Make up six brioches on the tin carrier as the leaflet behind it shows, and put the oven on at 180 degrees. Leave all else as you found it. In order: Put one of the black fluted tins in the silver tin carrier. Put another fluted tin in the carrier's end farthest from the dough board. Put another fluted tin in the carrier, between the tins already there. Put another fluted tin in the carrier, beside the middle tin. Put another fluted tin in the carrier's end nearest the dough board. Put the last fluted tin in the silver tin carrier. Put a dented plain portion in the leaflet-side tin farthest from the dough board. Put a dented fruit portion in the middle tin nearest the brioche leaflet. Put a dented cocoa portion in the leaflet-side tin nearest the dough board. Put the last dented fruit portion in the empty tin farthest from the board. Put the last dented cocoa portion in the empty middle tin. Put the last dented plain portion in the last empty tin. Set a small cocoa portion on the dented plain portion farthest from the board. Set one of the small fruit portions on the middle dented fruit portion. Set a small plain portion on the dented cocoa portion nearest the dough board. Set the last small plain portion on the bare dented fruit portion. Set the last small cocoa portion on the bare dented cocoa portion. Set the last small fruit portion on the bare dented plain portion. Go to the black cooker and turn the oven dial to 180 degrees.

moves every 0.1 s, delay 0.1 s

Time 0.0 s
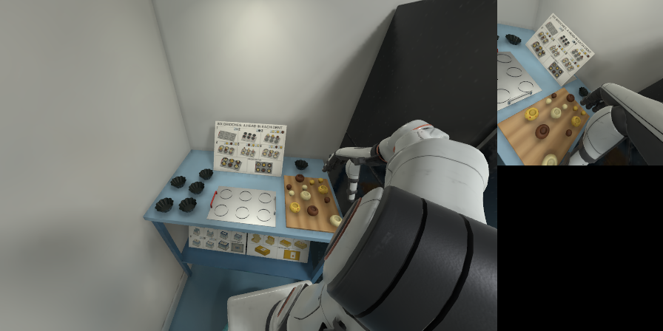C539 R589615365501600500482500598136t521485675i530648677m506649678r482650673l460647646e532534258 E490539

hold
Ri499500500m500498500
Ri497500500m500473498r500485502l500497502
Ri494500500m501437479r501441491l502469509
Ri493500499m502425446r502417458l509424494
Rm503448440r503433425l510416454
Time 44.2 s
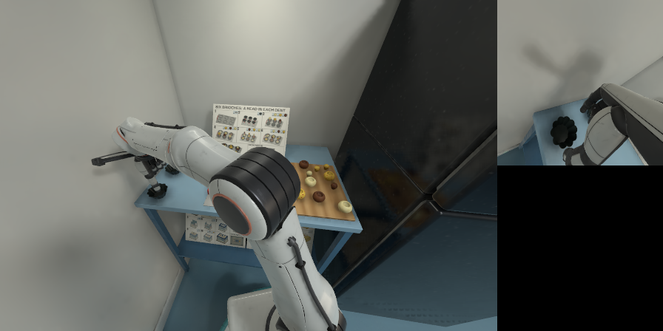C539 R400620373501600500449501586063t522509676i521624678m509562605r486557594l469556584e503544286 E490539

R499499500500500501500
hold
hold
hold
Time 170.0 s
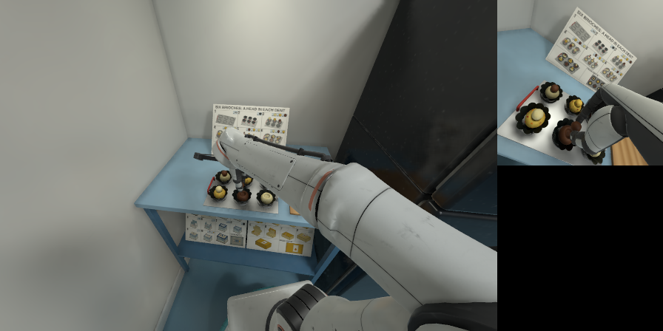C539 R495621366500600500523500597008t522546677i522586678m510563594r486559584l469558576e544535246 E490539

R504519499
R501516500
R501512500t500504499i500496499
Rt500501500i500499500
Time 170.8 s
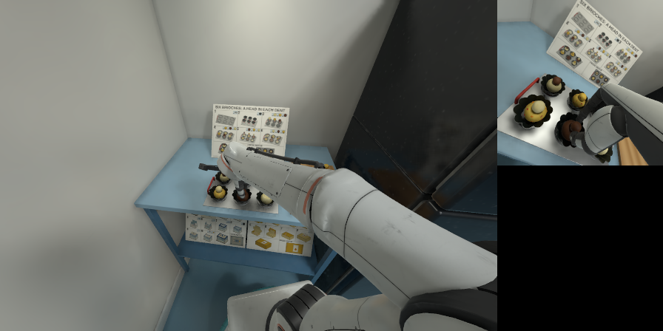C539 R496629366500600500523500597011t521544677i522588679m510563594r486559584l469558576e543535248 E490539

Rt500495500i499506500m500500502r500499502l500499501
Rt500494500i499507500m500500503r500499503l500499502
hold
Ri500502500m499500503r500500503l500500502
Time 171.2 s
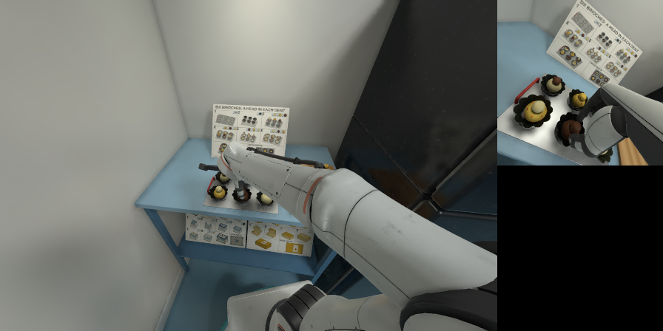C539 R496629366500600500523500597020t521538677i521596679m510563597r486558587l469557578e543535248 E490539

Rm499500503r500500503l500500502
Rm499500503l500500502
Rm500500503r499500503l501500502
Rm500500503r499500503l501500502
Rm500500503r500500503l500500502
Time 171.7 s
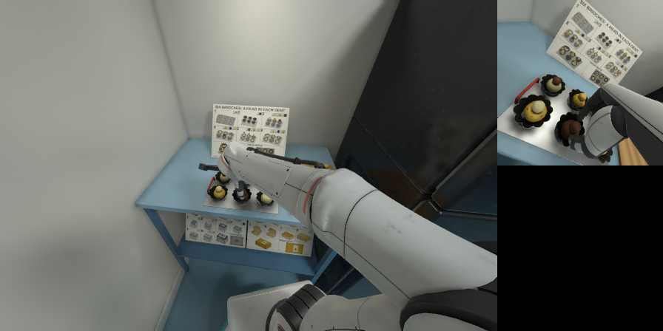C539 R496629366500600500523500597021t521537677i522596679m509562600r486558590l469557581e543535248 E490539

Rm500500503r500499502l500499502
Rm500500503
Rr500499501l501499501
Rl501500501
Rl501500501
R501500500
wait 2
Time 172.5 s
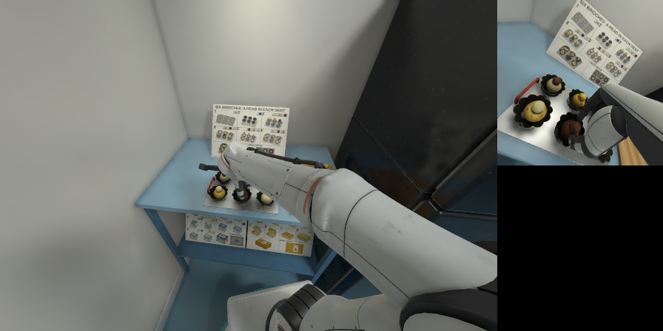C539 R496629366500600500523500597021t521537677i522596679m509562605r486557594l470556585e543535248 E490539

hold
R501491500
R502480500t501499500i500501500
R508470504499500500500t500498500
R517467508
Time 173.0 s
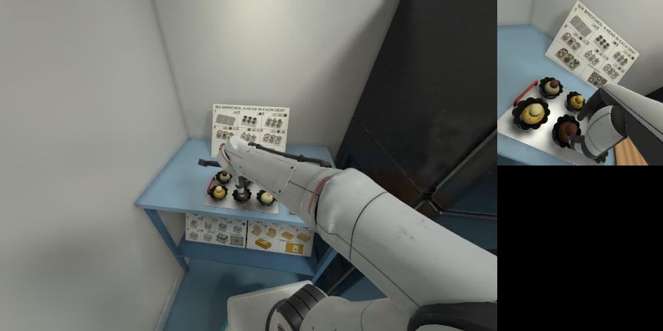C539 R497623366500600500523500597022t521536677i522597679m509562605r486557594l470556585e544536246 E490539

R530476515
R542491519500499499500
R547499522
R547501522501499500500
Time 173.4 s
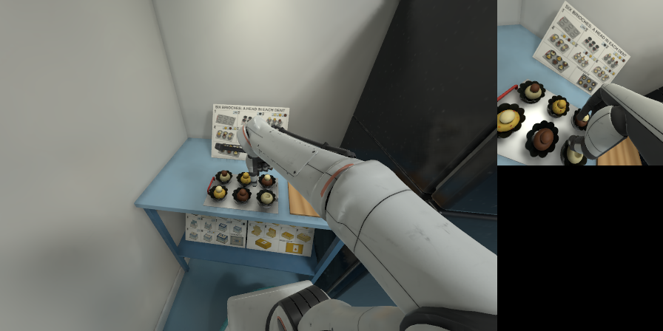C539 R514615375500600499522501598023t521535677i522597679m509562605r486557594l470556585e540536244 E490539

R548501522501499500500
R549501522501499500500
R548501522501499499500
R548502521
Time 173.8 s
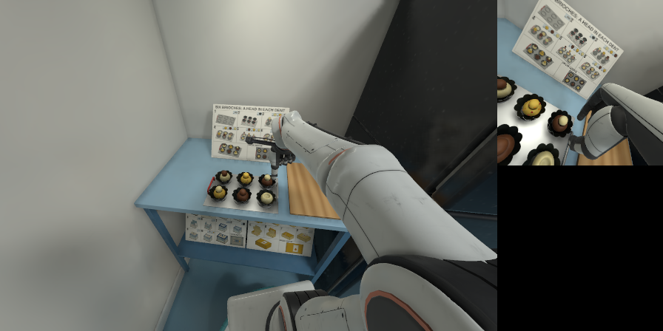C539 R534616385499600498519502598023t521535677i522597679m509562605r486557594l470556585e535534251 E490539

R547502521501499499500
R547502522
R548502522
R547501521501499499500
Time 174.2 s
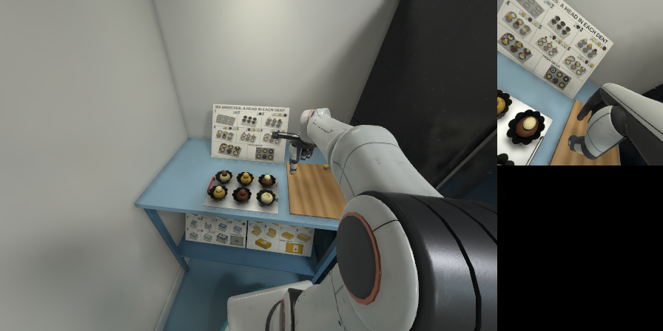C539 R555617394499600498518502598023t521535677i522597679m509562605r486557594l470556585e535534262 E490539

R548501521
R547502521502499499500
R547502521
R547501522501499499500
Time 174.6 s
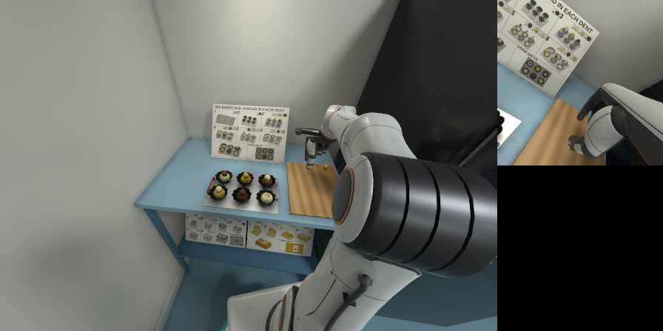C539 R576617404500600499516501599023t521535677i522597679m509562605r486557594l470556585e540535276 E490539

R546502521
R545502520
R539501518501499500500
R533500515
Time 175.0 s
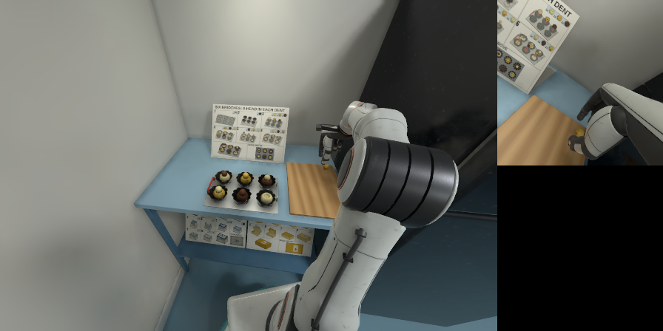C539 R593618412500600499514502599023t521535677i522597679m509562605r486557594l470556585e547538287 E490539

R523500510
R515500506
hold
R501499500501500499500
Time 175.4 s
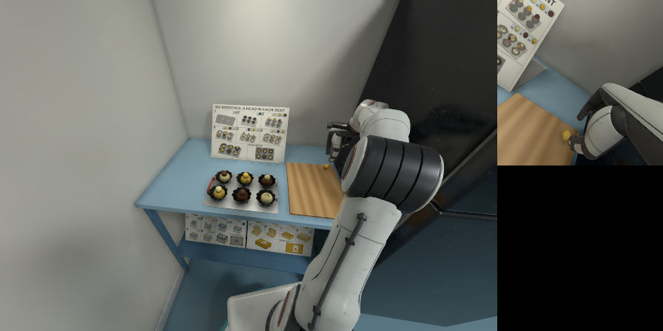C539 R603618417499600499514501599023t521535677i522597679m509562605r486557594l470556585e553542295 E490539

hold
hold
hold
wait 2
R498498499
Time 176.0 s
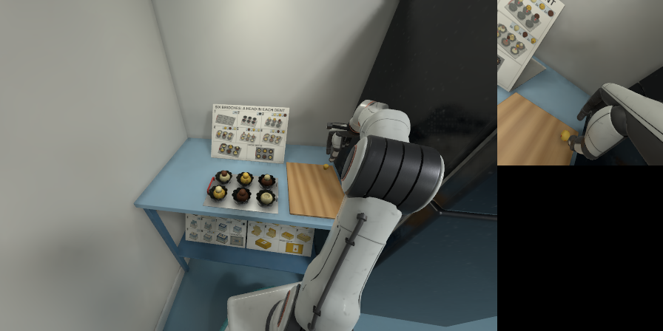C539 R603618417500600499513501599023t521535677i522597679m509562605r486557594l470556585e553542294 E490539

hold
hold
hold
R500506498
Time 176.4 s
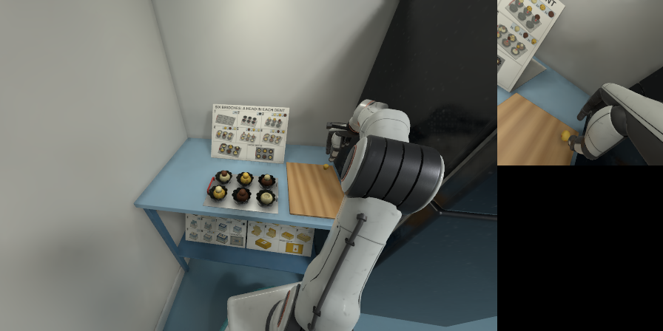C539 R602618417500600499513501599023t521535677i522597679m509562605r486557594l470556585e553542294 E490539

R500512497
R499519496501500500500
R499522496
R500522497
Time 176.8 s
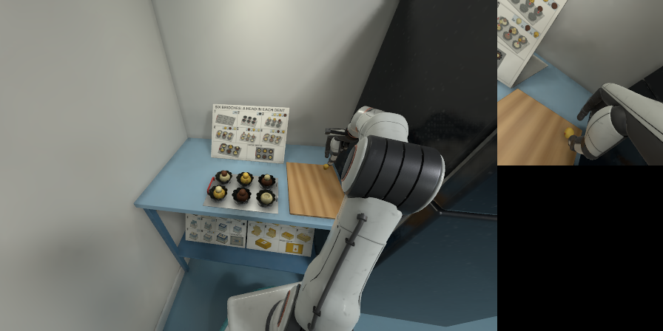C539 R602626416500600500513500599023t521535677i522597679m509562605r486557594l470556585e553542294 E490539

R500520498
R499516498
R499511498t500504500i499495500
Rt500510500i500489500
